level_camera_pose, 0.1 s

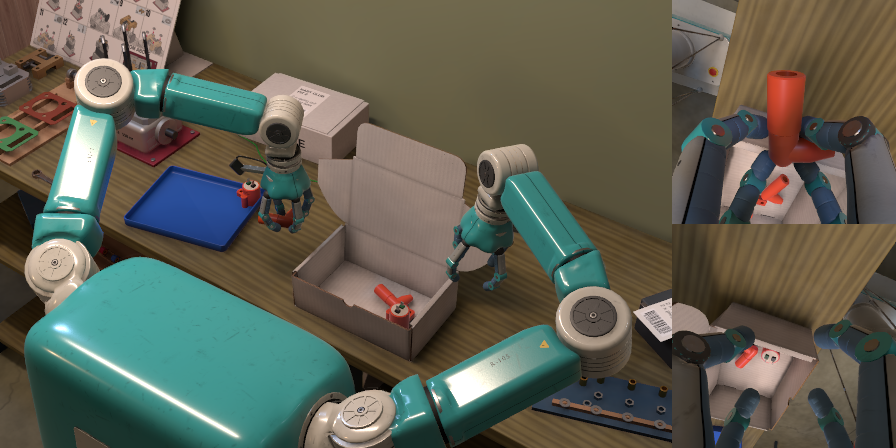R 206 1095 1186, -14 99 9, -85 -8 -52, 60, tips 0 -37 123, 37 0 123, 0 37 123, -37 0 123. L -102 1154 1377, 0 100 -1, -50 1 86, 25, tips 0 22 123, 22 0 123, 0 -17 123, -20 0 123. Base. Camera 1296, -1 64 76, 100 1 0
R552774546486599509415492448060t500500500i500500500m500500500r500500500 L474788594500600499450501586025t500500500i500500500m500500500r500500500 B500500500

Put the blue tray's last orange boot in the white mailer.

R552774546486599509415492448059m500499499 L483787586501600499458502591010t500496499i497502499m500503499r503502499
